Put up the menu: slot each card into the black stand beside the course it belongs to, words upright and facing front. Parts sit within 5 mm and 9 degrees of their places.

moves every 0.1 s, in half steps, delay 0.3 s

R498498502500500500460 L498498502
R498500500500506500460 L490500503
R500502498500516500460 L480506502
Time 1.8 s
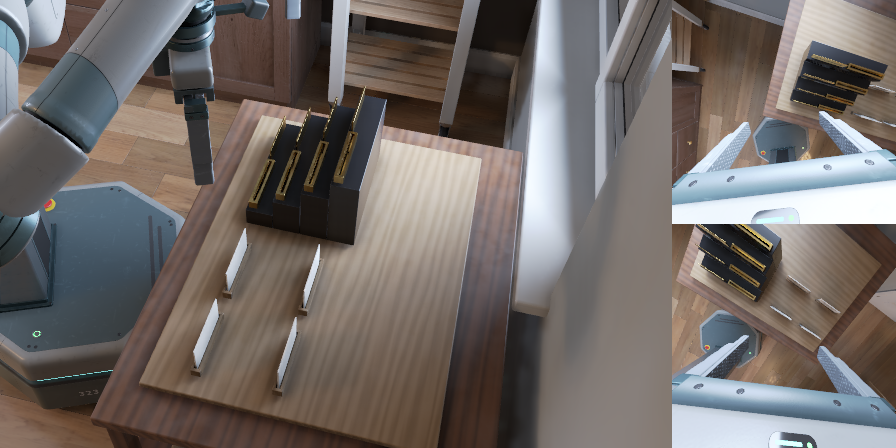C550 R460680435500600500520500402128e412646374 L485682534500600500520500402128e458612615

R503510494500528500460 L458514503
R509520489500538500460 L436524504
R514532482500546500474 L416532504
R519542475500550498500 L404536506
R524552469500552498500 L398540506
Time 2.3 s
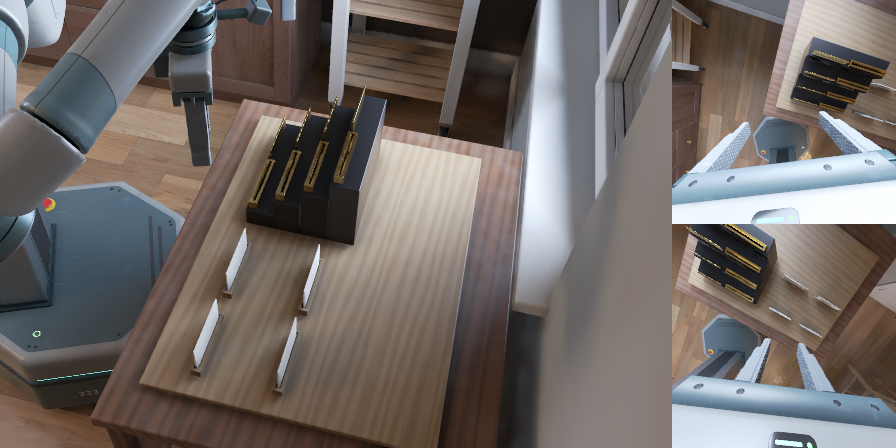C550 R461681434500600500508500400041e410644374 L480684534500600500520500402128e458612616

R526558467500552498500 L396540505e499500508
R530562464500552498500 L398540504
R532562464500552498500 L402536504
R534564462500552498500 L418530504
R534562462498552500500 L436522506
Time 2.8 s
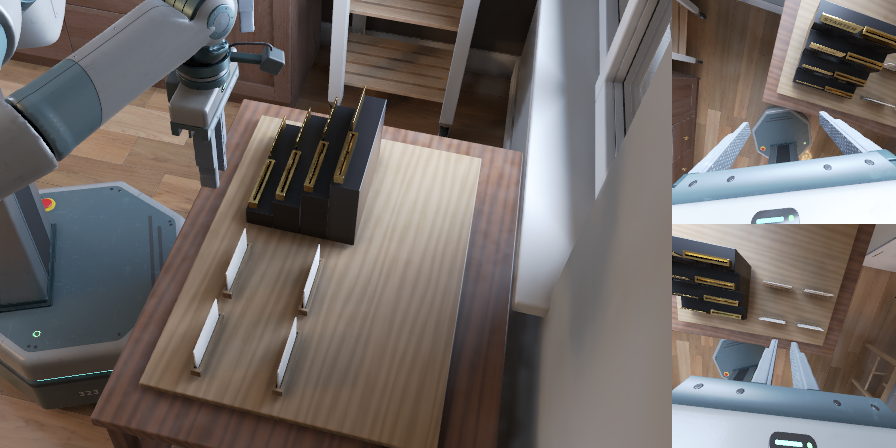C550 R466691428500600500474500403024e403636373 L462692535501600500520500402128e458612618

R535562459498552500500 L458514505
R536560461498550500500
R535560459500550498500
R533560460500552498500 L496500500
R533560460500552498500
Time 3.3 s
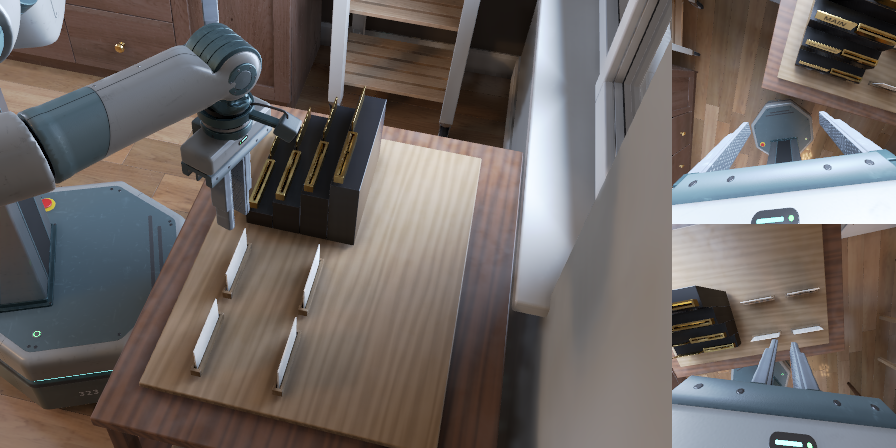C550 R473704420499600500442500419024e403636373 L450697535500600500520500402128e458613618

R535560459500552498500
R535560457498552498500
R535560457498552498500
R533560458498552498500
R533558458500552498500
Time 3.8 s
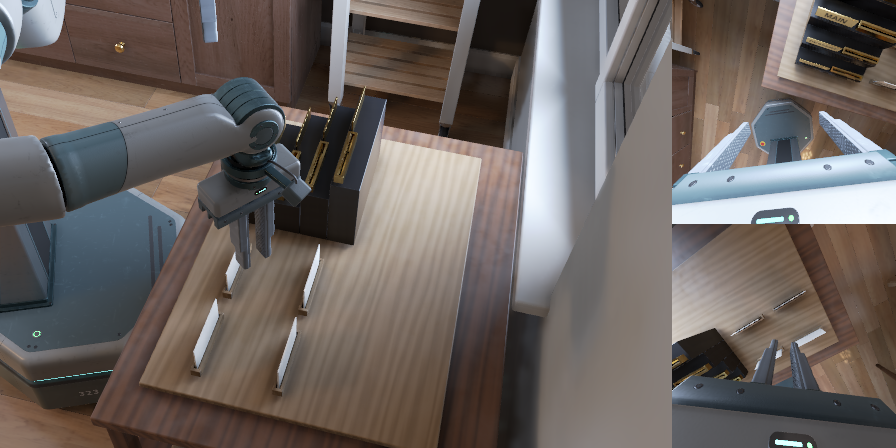C550 R480716412500600500418500443024e405639373 L450697535500600500520500402128e458613618

R533558458500552500500
R531560458500552500500
R529558460498550500500
R524554465498550498500
R518546470498550498500
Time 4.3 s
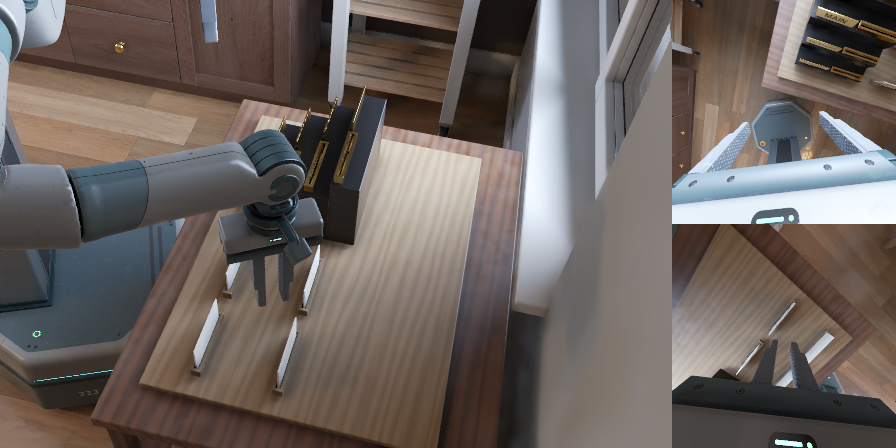C550 R487728403499600500403500476024e409645373 L450697535500600500520500402128e458613618

R513538474500552498500
R508528481500548498500
R504518487500542498500
R501510494500530500500
R500504498
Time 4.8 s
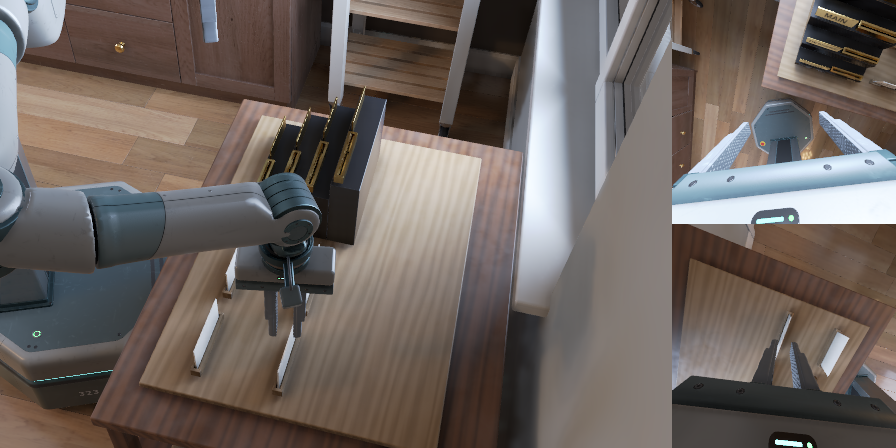C550 R491738397500600500401500510024e412650374 L450697535500600500520500402128e458613618

hold
hold
hold
hold
hold
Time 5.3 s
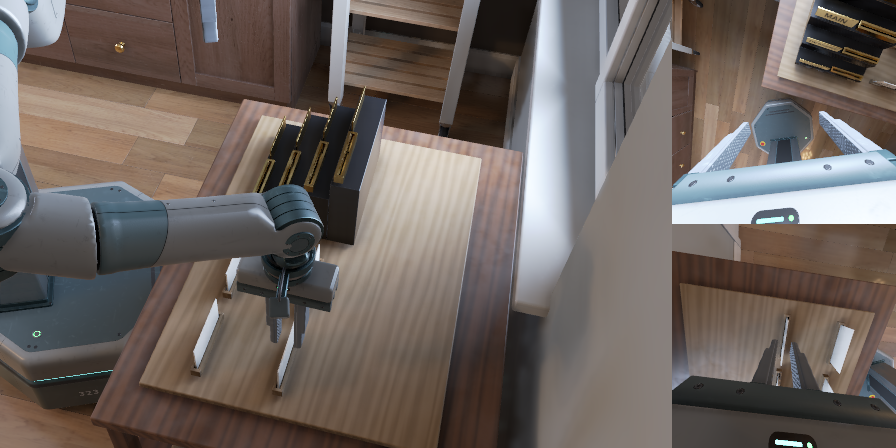C550 R492740396500600500403500523024e412651374 L450697535500600500520500402128e458613618

R496496502 L496498502
R494494503 L494496503
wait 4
R499514504
R499530506
R497548506
R497556504
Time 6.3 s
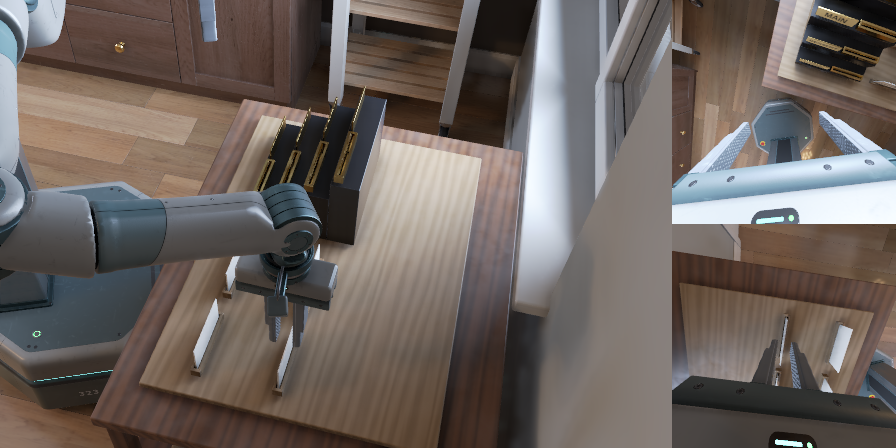C550 R491739396500600500403500523024e412651374 L449697535500600500520500402128e458613618

R496552502
R498542502
R498526502
R498514502
hold
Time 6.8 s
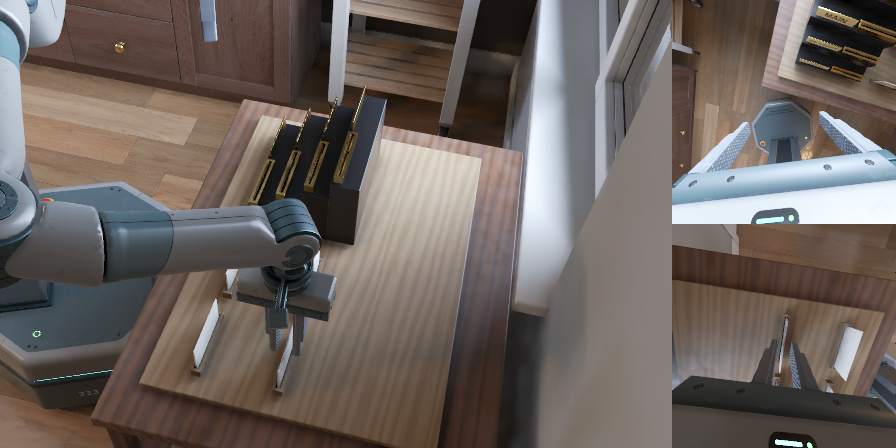C550 R491749397499600501403499523024e413655375 L449697535500600500520500402128e458613618

hold
R498498500
R498498500498500500476
hold
hold
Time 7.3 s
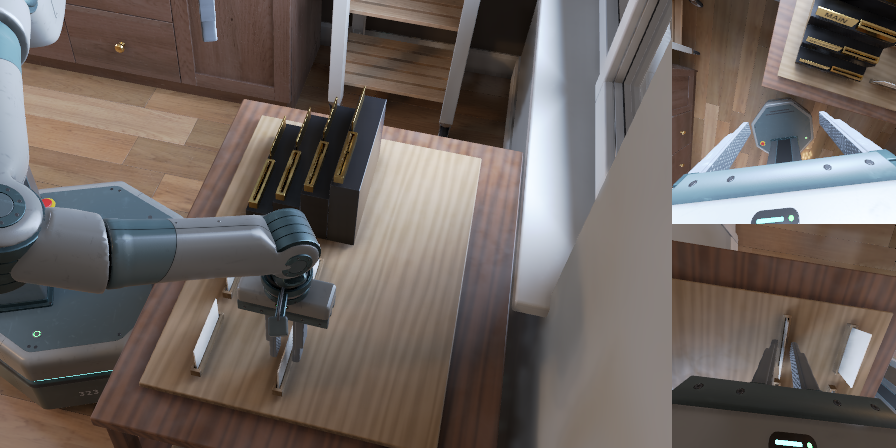C550 R491752397500600500403500523024e414656375 L449697535500600500520500402128e458613618

hold
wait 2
R496486502
R496472502
R496452502
R497434504
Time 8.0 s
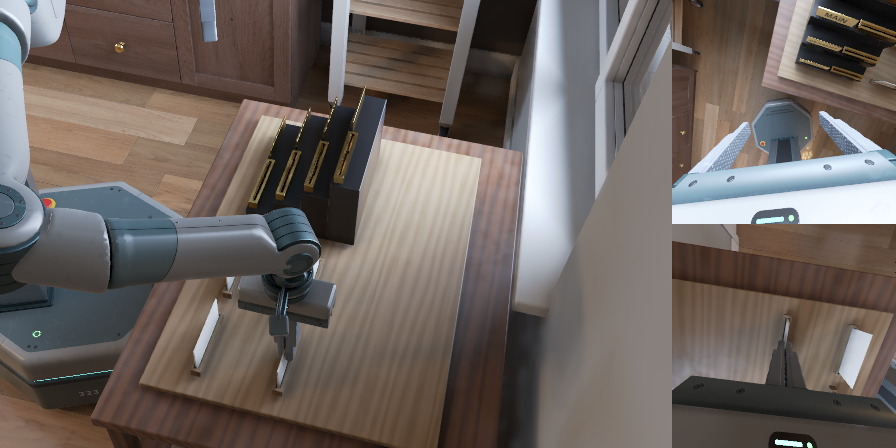C550 R491752397500600500403500523001e414656375 L449697535500600500520500402128e458613618

R502414520
R509396537498500500500
R518388562496500500500
R523386586494500501500
R527392604492500501500 L498500502
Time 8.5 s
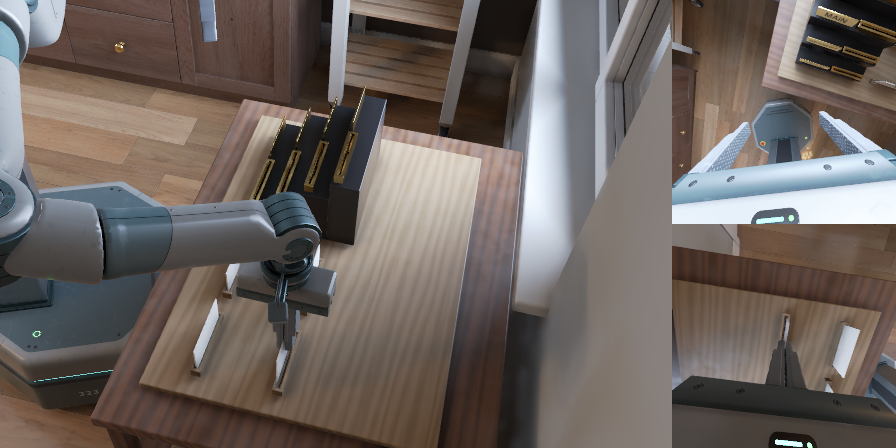C550 R491741398500600500403500523001e413652374 L449697535500600500520500402128e458612618

R530398615492500501500
R531408623492500503500
R534416629492500503500e626570571
R534426629492500503500e628544577
R534436629492500501500e622512576
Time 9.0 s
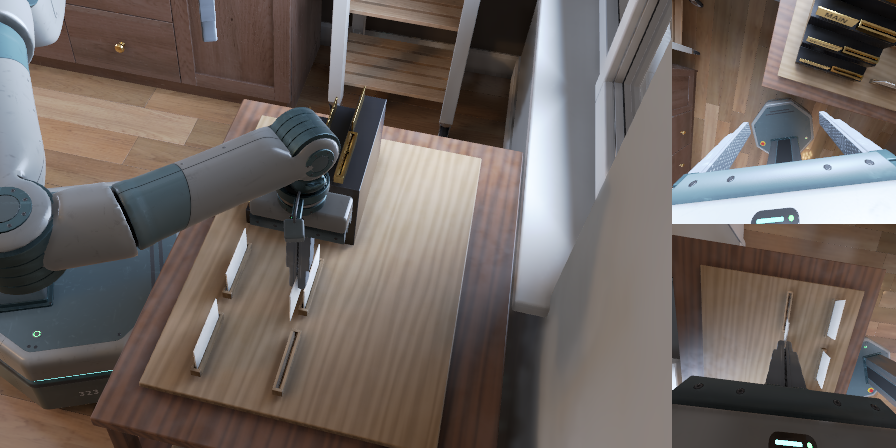C550 R496720416499600496403500523001e425664380 L449697535500600500520500402128e458613618

R532444631492500501500e618486578
R533452637492498501500e614462579
R536460645492498501500e616454589
R536470647492500501500e613454597
R536484645494500503500e603454598
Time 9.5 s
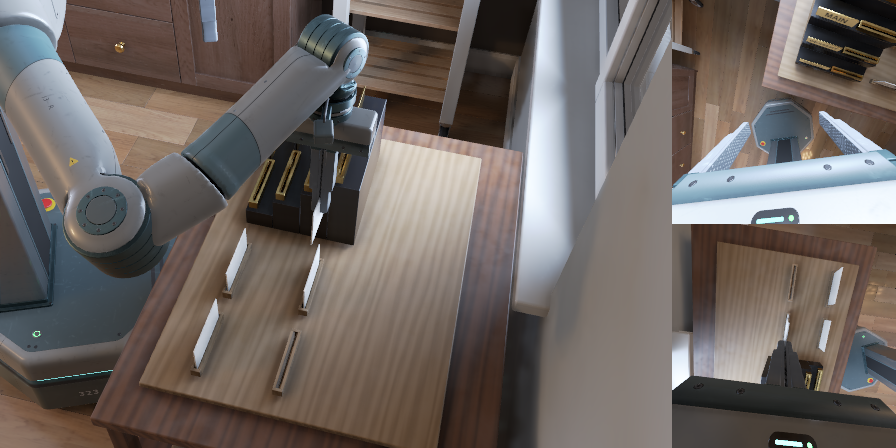C550 R504708441498600490403500523001e448667394 L449697535500600500520500402128e458612618

R533500637494500501500e590450596
R526510612494500501500e570448580
R516516581494500501500e547456557
R508518545e529466537
R501518522e512476515
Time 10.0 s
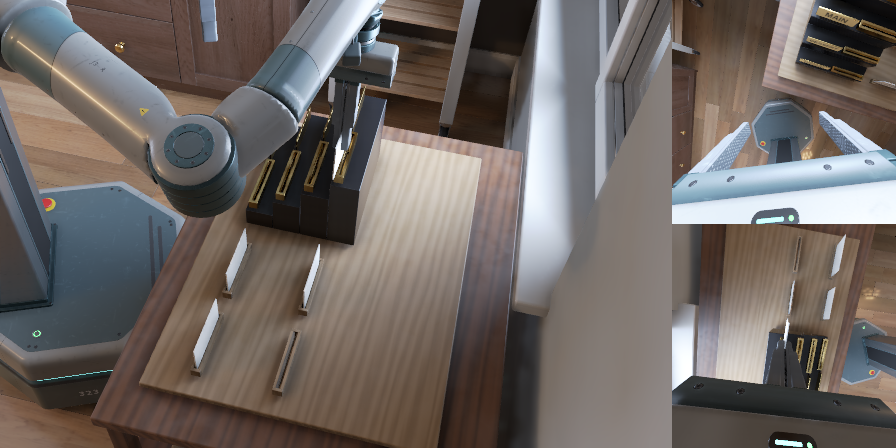C550 R511704468496599485403500522001e468657412 L449697535500600500520500402128e458612618

R499512508
hold
hold
hold
R498512502e500498500
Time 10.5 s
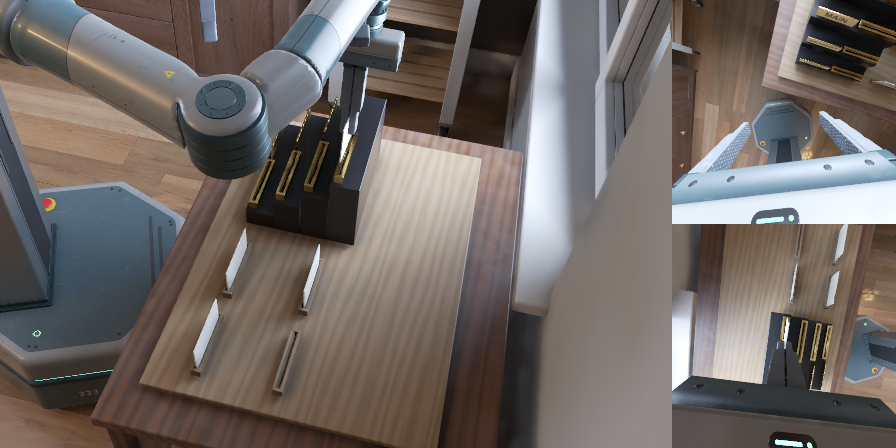C550 R513708476496598483403500523001e471652416 L449697535500600500520500402128e458613618

R498524502e500494500
R499530506502500500500e500496500
R499526512506500497500
R499520508514500496500
R498516500521500493500
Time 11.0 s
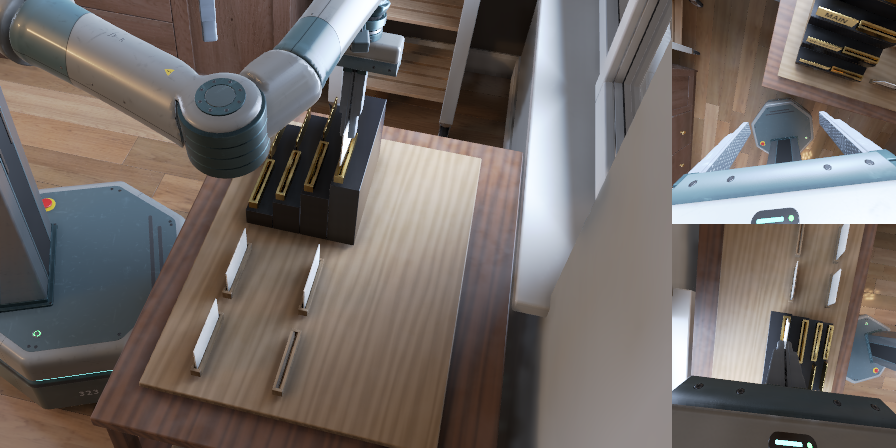C550 R513711476496598483403500523001e471652416 L449697535500600500520500402128e458612618

R496520497527500493500
R495520495525500493500
R495514495518500496500
hold
hold
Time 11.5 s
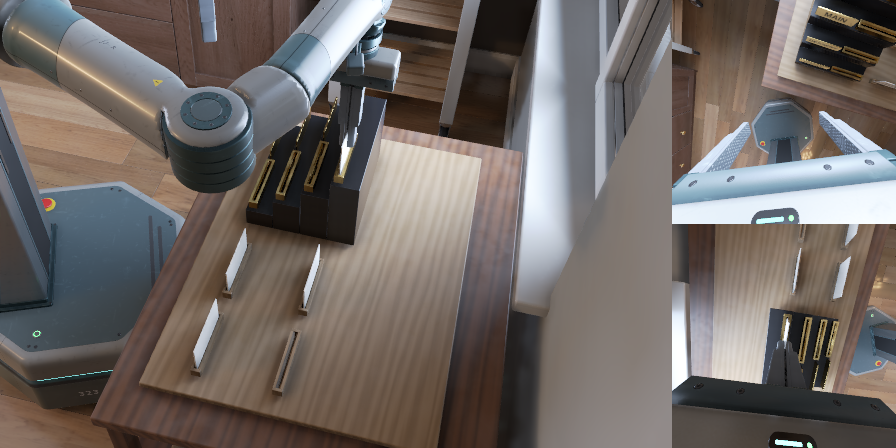C550 R513715476499600496403500523001e465654409 L449697535500600500520500402128e458612618

R498502500
hold
hold
R498502500500500500523
hold
hold
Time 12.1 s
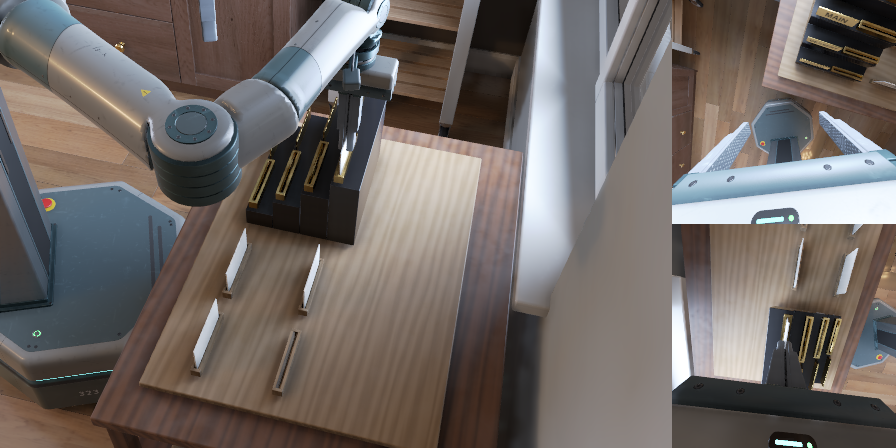C550 R513716475500600500403500523001e463655407 L449697535500600500520500402128e458612618

hold
R496486502
R496468502
R492448497
R479432491
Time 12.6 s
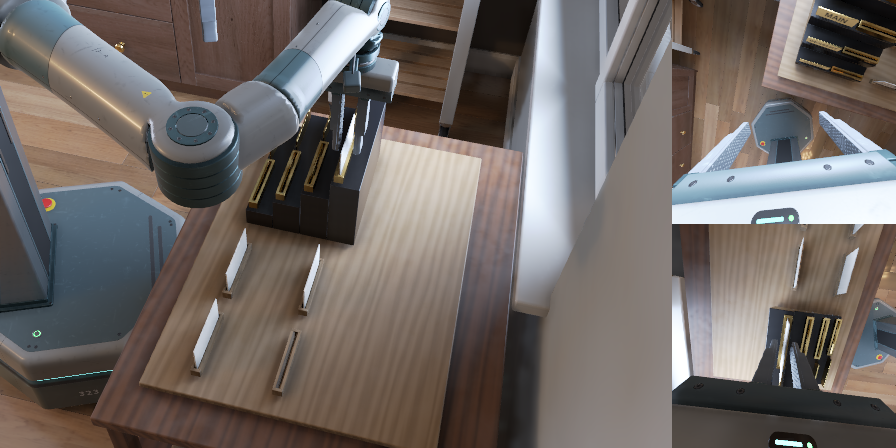C550 R513716475500600500403500523024e463655406 L449697535500600500520500402128e458612618

R455440477
R427460463
R405492449
R394520438
R391542435
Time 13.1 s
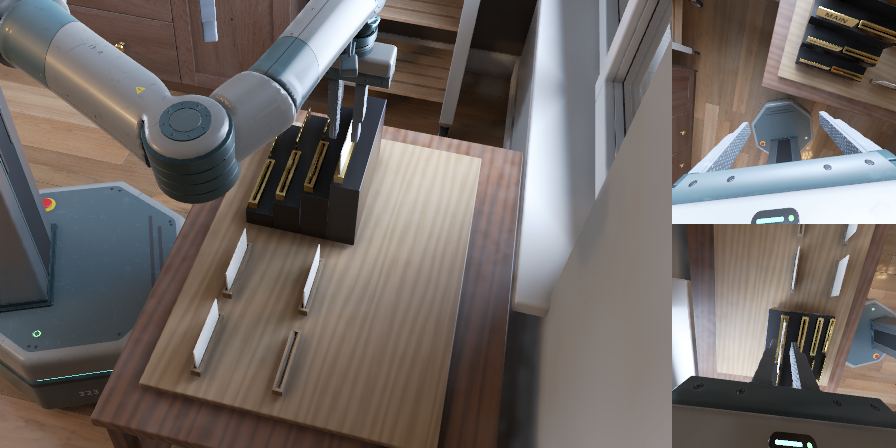C550 R509707473500600500403500523024e460651403 L449697535500600500520500402128e458612618

R393558433
R399568434
R405576433
R411582432
R417588432
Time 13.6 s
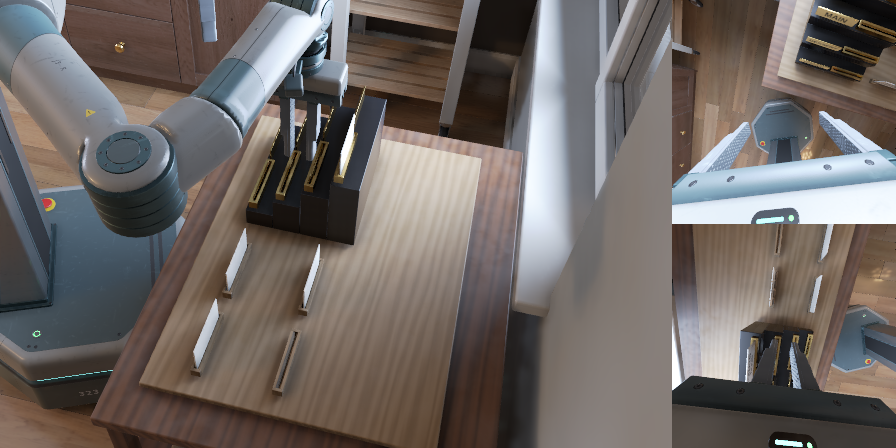C550 R490713461501600500403501523024e443653388 L449697535500600500520500402128e458612618

R425588435
R438584437
R453570447
R469552459
R481536474
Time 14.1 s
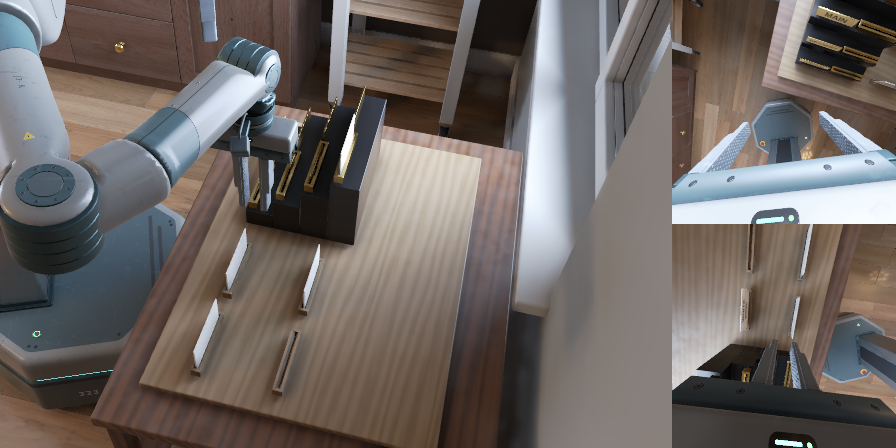C550 R473729448500600500403500523024e423654378 L449697535500600500520500402128e458613618

R490524485
R495516495
hold
hold
hold
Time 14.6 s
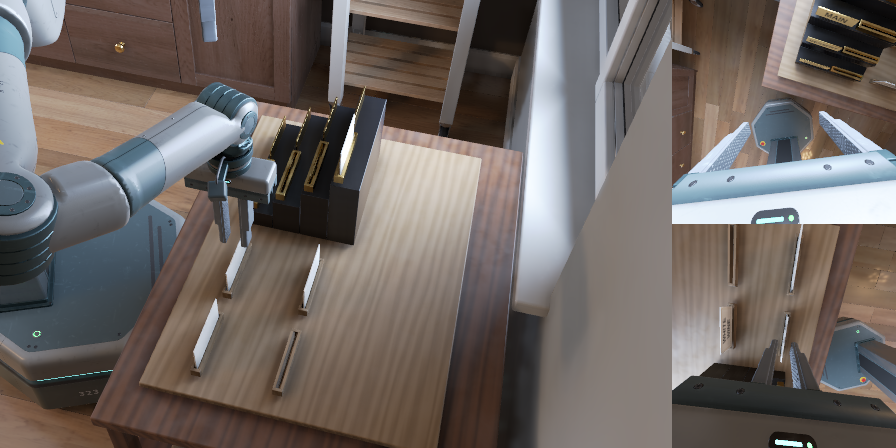C550 R468739441500600500403500523024e417654376 L449697535500600500520500402128e458613618

R498498502
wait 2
R498514500
R496530500
R496548500
R496554500
R496550500
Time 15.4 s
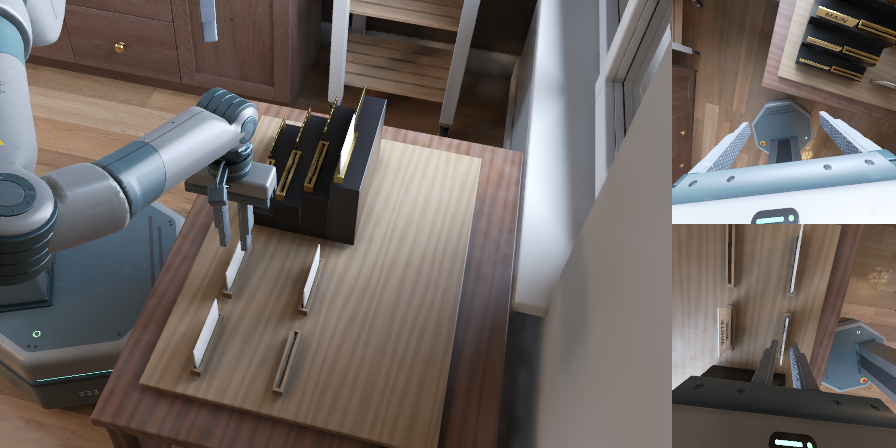C550 R468741441500600500403500523024e418654376 L449697535500600500520500402128e458613618

R498540500
R498526502
R498514502
hold
hold
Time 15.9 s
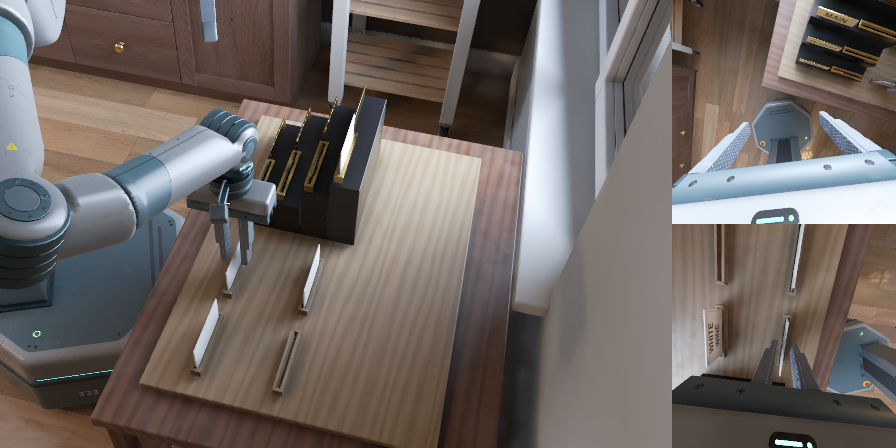C550 R468751441500600500403500523024e419657377 L449697535500600500520500402128e458613618

hold
R498498500500500500476
hold
hold
hold
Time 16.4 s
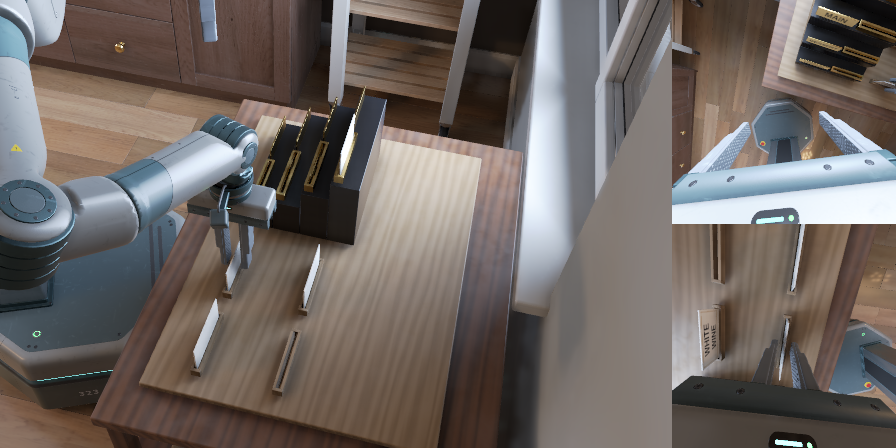C550 R468752441500600500403500523016e420657377 L449697535500600500520500402128e458613618

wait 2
R498486502
R498472502
R498452502
R498438502
R505420511498500500500
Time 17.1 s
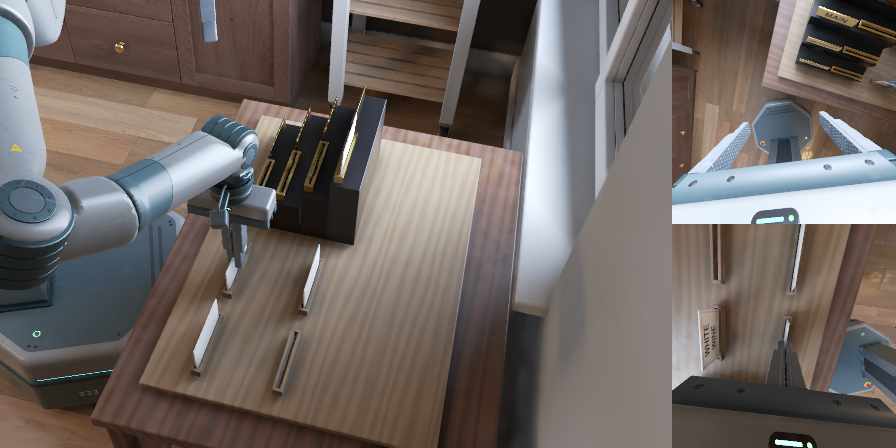C550 R468751441500600500403500523001e419657377 L449697535500600500520500402128e458613618

R517406522496500500500
R531396541492500501500e557494521 Le500502500
R547396555490500503500
R561402569490500503500
R570410578490500503500
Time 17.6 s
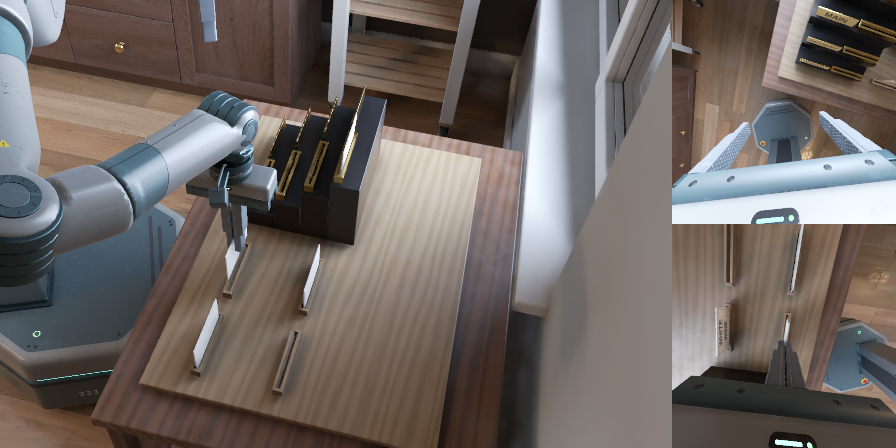C550 R470738443500600499403500523001e421654377 L449697535500600500520500402128e458613618

R575424588490500501500
R578436593488500501500
R580450597488500501500
R581462601488500501500e628496609
R576476595490500501500e612496607
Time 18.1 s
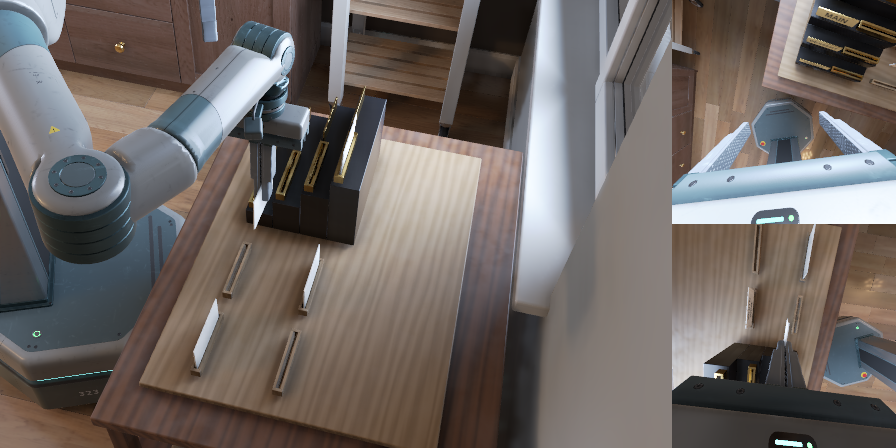C550 R482721456498600493403500523001e444654389 L449697535500600500520500402128e458612618

R565488589490500501500e595498599
R549498569492500501500e570502580
R530504551492500501500e550506560
R516510528e529504537
R506512515
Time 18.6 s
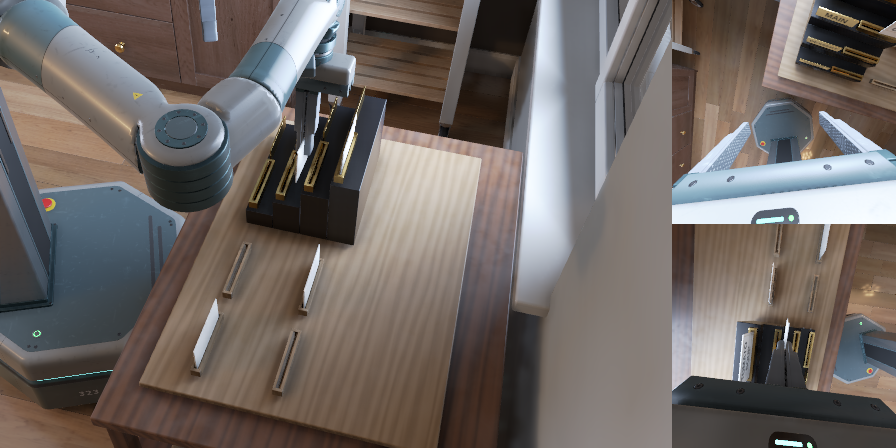C550 R498715474496599486403500523001e466654409 L449697535500600500520500402128e458612618

R500510504
R498504502
hold
hold
hold
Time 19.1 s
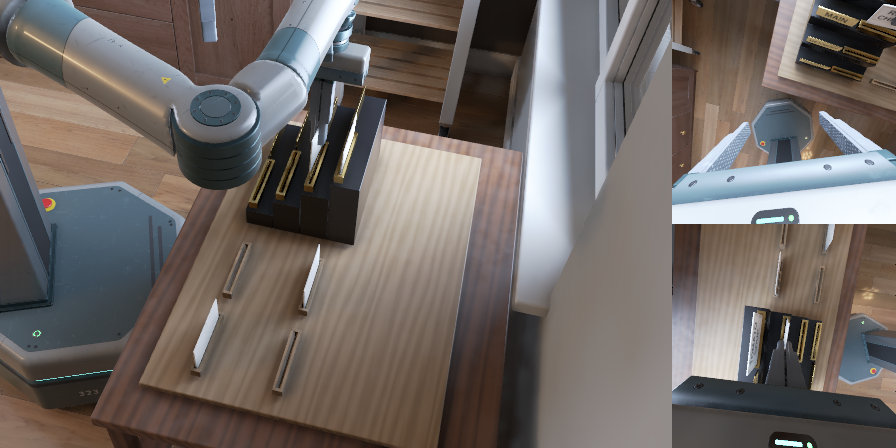C550 R501717479496598483403500523001e469654413 L449697535500600500520500402128e458612618

R496512500
R496524499
R497528504502500500500
R499524508506500497500
R499518508514500496500
R498518500521500493500
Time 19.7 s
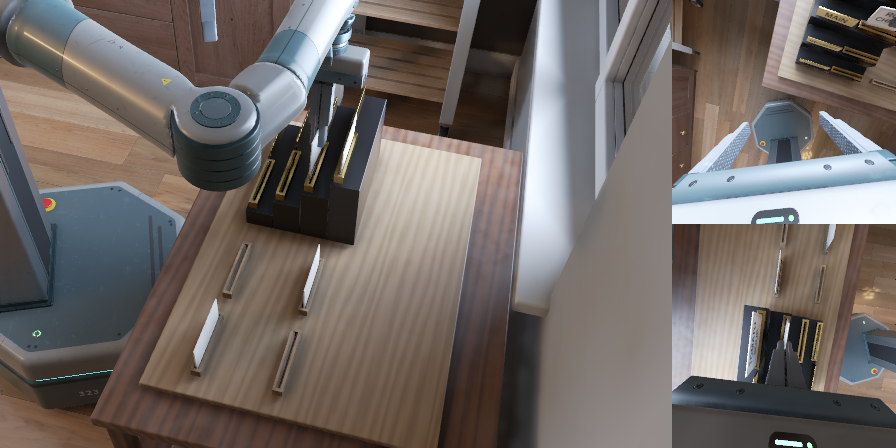C550 R501720479496598483403500523001e469656413 L449697535500600500520500402128e458612618

R496520497527500493500
R495522493526500495500
R495514495518500496500
R496506497510500499500
hold
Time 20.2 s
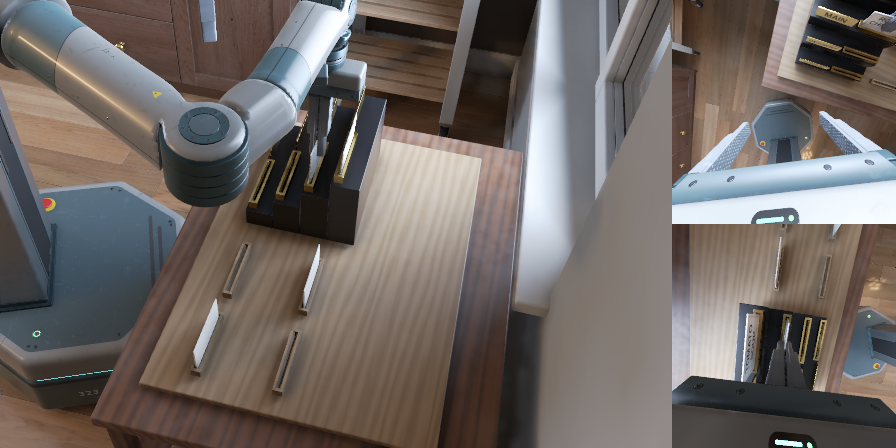C550 R501724479499600494403500523001e463659406 L449697535500600500520500402128e458612618

hold
hold
R498502500500500500523
hold
hold
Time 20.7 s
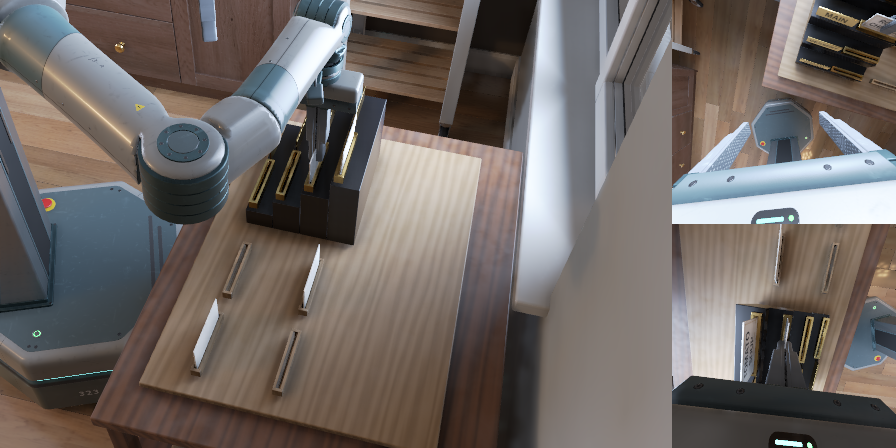C550 R500725478500600500403500523001e460659403 L449697535500600500520500402128e458612618

hold
R496494500
R496478500
R496458499
R489440479
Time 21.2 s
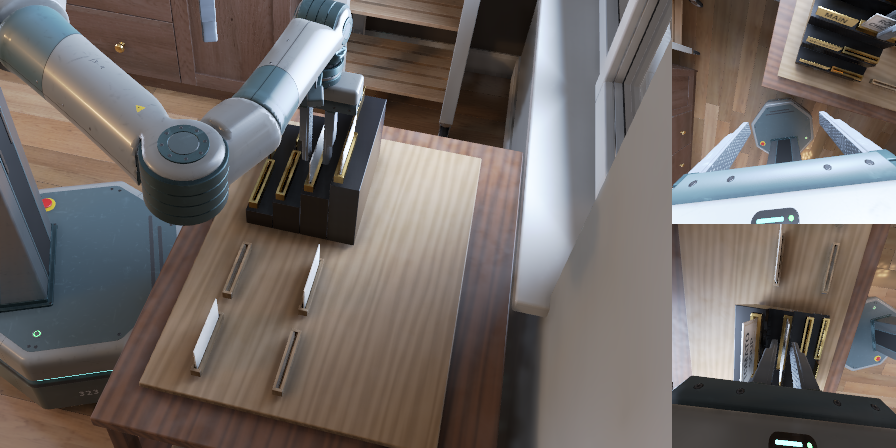C550 R500726478500600500403500523024e460659403 L449697535500600500520500402128e458612618

R479432456
R462444422
R447464396
R435488377
R428506372
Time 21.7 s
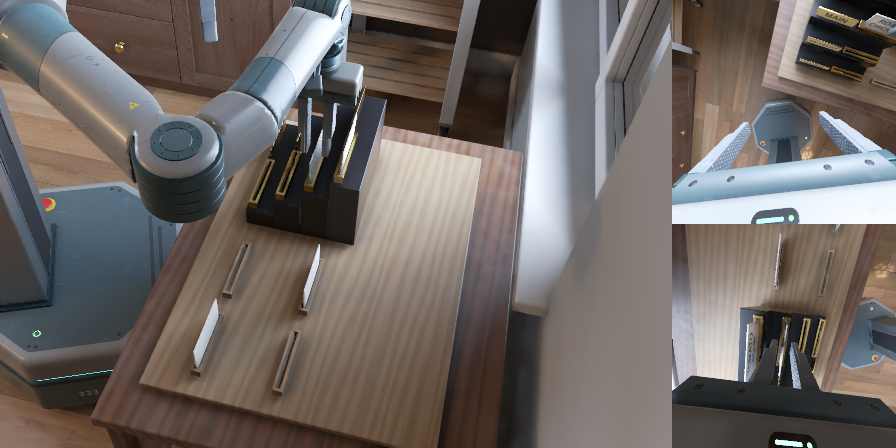C550 R499717474500600500403500523024e456655399 L449697535500600500520500402128e458612618

R426520372
R426530376
R425538378
R425544380
R425548380
